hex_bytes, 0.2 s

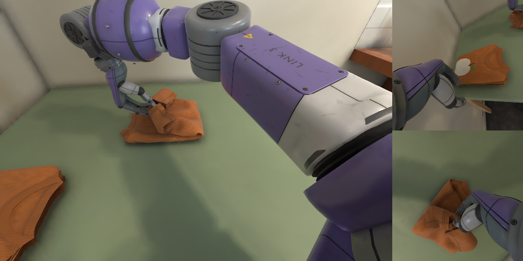R -120 265 416, 84 54 8, -53 84 -6, 0, tips 16 43 122, 19 59 125, 4 58 124, -13 55 121. L -366 211 -7, 0 100 0, 58 0 -82, 35, tips 15 -22 124, 21 -72 125, 4 -72 125, -12 -73 121. Base. Head -43 40. Camera 1129, 0 64 76, 100 0 0

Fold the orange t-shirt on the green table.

8078417D87D47FD803FFF800800800800800800800800800800800800800800800800800800A2F800800800800800800800800800800800800800800800800800
